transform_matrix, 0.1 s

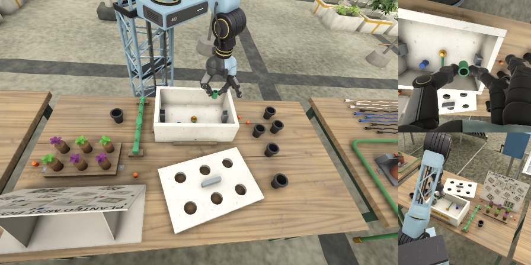R 576 -209 185, 3 4 -100, 63 77 5, 18, tips 0 -24 175, 30 95 176, 0 17 177, -30 99 175. Camera 859 -771 716, -30 51 -81, 77 63 12
matrix: -0.774 0.632 0.031 0.576 0.633 0.773 0.041 -0.209 0.001 0.051 -0.999 0.185; gripper: 0.018; thumb: 0.000 -0.024 0.175; index: 0.030 0.095 0.176; middle: 0.000 0.017 0.177; ring: -0.030 0.099 0.175

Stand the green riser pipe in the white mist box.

matrix: -0.716 0.698 0.026 0.546 0.698 0.715 0.039 -0.262 0.009 0.046 -0.999 0.162; gripper: 0.003; thumb: 0.000 -0.009 0.170; middle: 0.000 -0.004 0.169
